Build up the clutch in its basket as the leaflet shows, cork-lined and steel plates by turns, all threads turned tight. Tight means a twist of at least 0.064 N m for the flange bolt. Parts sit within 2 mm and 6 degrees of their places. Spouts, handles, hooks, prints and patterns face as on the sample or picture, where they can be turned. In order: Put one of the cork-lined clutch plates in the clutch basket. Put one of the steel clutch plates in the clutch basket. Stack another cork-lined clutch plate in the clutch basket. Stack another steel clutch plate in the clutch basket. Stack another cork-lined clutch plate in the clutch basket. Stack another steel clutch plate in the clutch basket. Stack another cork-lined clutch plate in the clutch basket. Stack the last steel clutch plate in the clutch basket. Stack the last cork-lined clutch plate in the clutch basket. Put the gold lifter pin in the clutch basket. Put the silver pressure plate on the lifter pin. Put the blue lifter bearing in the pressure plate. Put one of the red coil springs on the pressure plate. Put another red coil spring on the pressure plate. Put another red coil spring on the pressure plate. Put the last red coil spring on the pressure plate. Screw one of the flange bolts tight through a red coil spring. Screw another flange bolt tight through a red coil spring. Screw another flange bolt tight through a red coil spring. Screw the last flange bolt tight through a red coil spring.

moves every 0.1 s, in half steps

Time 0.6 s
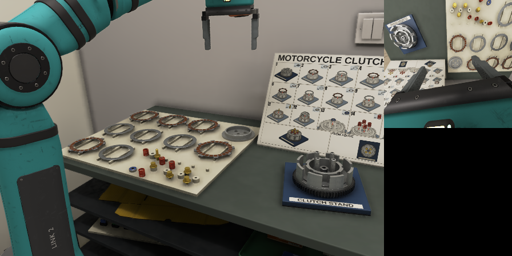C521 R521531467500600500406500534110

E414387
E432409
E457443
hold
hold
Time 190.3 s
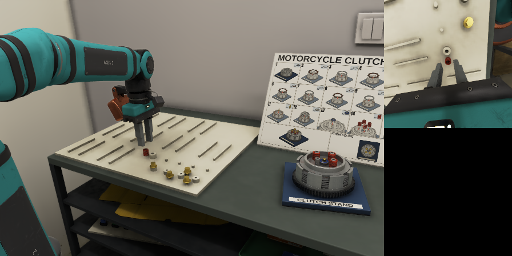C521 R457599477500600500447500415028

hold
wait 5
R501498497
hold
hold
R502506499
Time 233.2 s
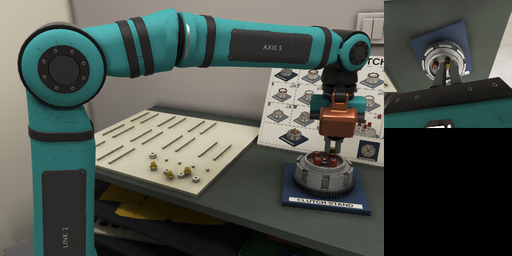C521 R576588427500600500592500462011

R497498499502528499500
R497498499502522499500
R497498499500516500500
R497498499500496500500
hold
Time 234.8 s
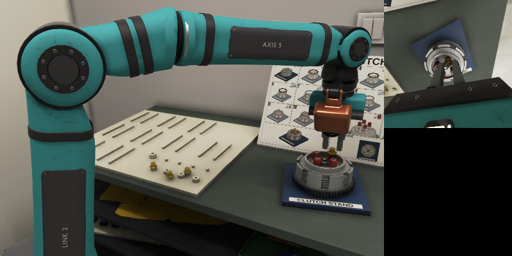C521 R576585428500600500589500453020

R447458507500484500503
R413474514500472500500
R385494521500462500500
R368510524500454500500
R362516526500452500500
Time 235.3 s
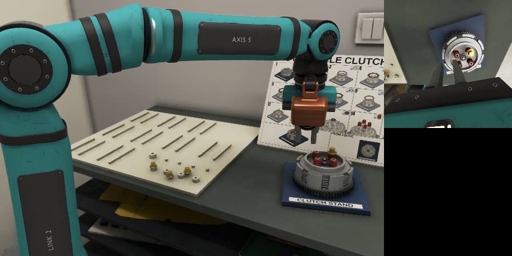C521 R558583431500600500596500473023

R357520525500450500500
R356520526500450500500
R356520526500450500500
R358520526502450500500
R357520525502450502500
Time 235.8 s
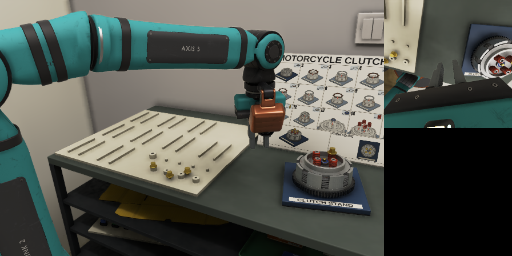C521 R532587436501600500600499505023

R358520526502448502500
R357520526500448502500
R358520527500448500500
R359524526500450500500
R364528522502452501500
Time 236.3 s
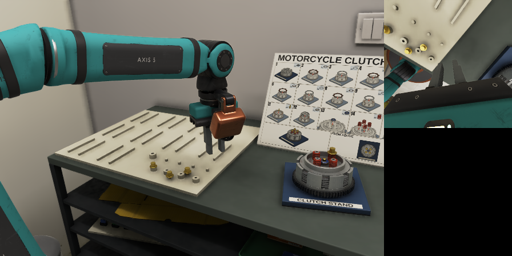C521 R505591441501600500593499538023

R380538519501456503500
R402540518501462503500
R430538513501470503500
R456528509500480500500
R475516503
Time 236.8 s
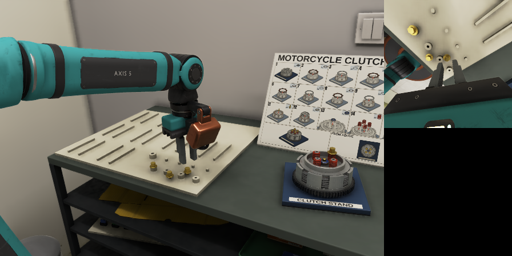C521 R489598444500600500582500557023

hold
hold
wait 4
R501500498
hold
hold
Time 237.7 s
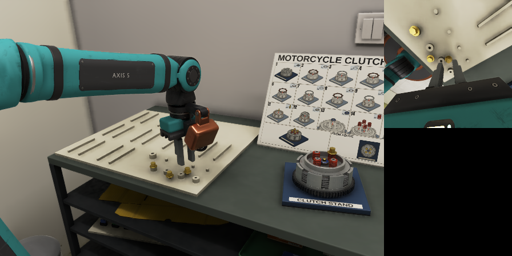C521 R489599445500600500582500558023

hold
R501504498
R501512498502498501500
R500522500
R500528500
R500526500500498500500
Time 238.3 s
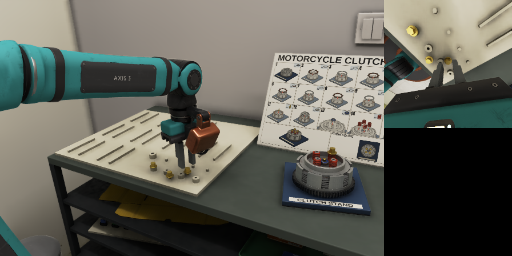C521 R489602445500600500581500558023

R500522500500498500500
R500514500
hold
hold
hold
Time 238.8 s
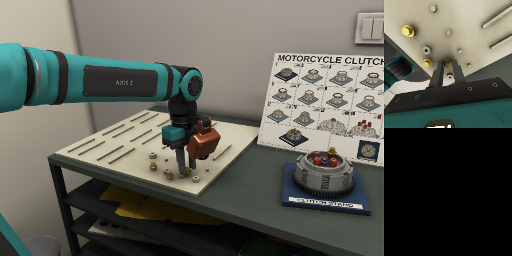C521 R489605445500600500581500559023

R500498497500500500477
hold
hold
R498498499
R498494499
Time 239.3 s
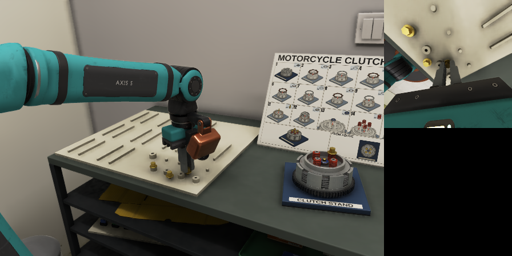C521 R489605445500600500581500559011

R498488499
R498476499
R498464499
R498460499
R501464498
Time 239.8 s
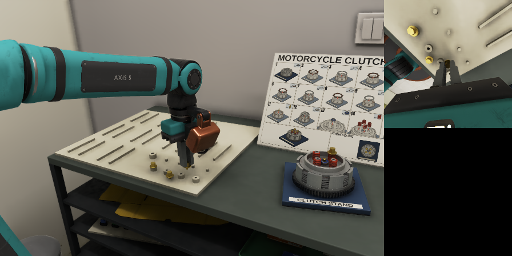C521 R489600445500600500581500559011

R500474497
hold
hold
hold
hold
R508486496500490500500
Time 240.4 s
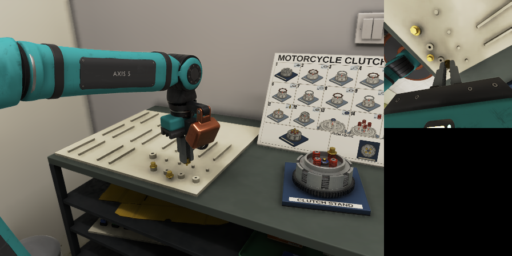C521 R489598445500600500581500559011

R519472494500478500500
R533456489500466500500
R542448485500456500500
R550444482500450500500
R555444481500448500500
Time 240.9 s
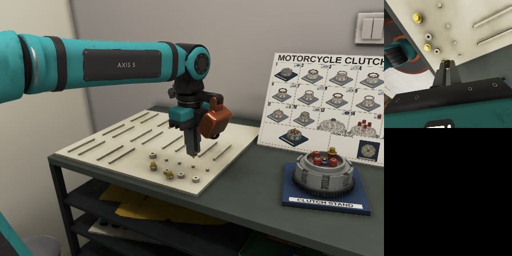C521 R495591443500600500567500575011

R562450479500446500500
R567456479500446500500
R571462477500446500500
R572468477501446497500
R575476475501446497500
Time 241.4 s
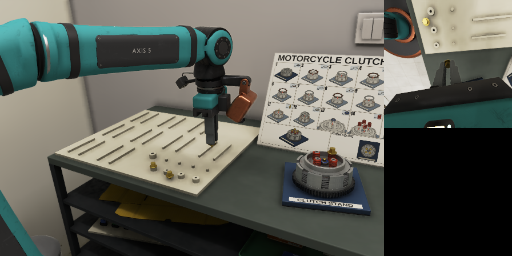C521 R507583439499600500537500593011

R576484474499446498500
R578488474500446500500
R578492475500446500500
R579492475500446500500
R578492475500446498500
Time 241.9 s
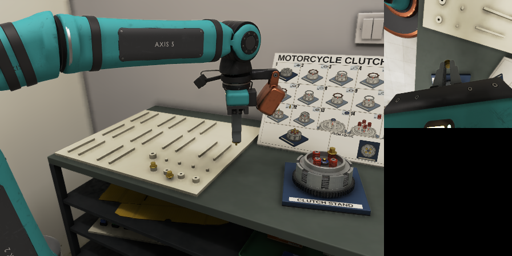C521 R522581435499600500502500600011

R578492475500446498500
R577492474500446498500
R578492473500446500500
R576492474500446500500
R577494476500446500500
